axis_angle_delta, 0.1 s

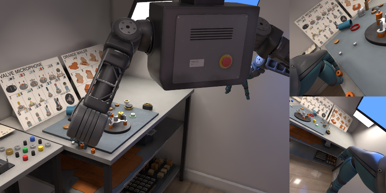R 330 -418 168, 0 0 -100, 86 50 1, 96, tips 15 -12 123, 21 106 124, 4 106 125, -13 107 122. L 274 384 18, -1 0 -100, -86 -50 0, 13, tips 15 -27 124, 15 -66 126, 6 -43 74, -10 -40 66. Base. Camera -975 498 738, 89 -28 -37, -29 -96 3

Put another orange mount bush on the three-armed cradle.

left position: 0.0 0.0 0.0; gripper: 0.6; thumb: 0.0 -0.4 0.0; index: 0.0 0.7 0.0; middle: 0.0 0.0 0.0; ring: 0.0 0.0 0.0
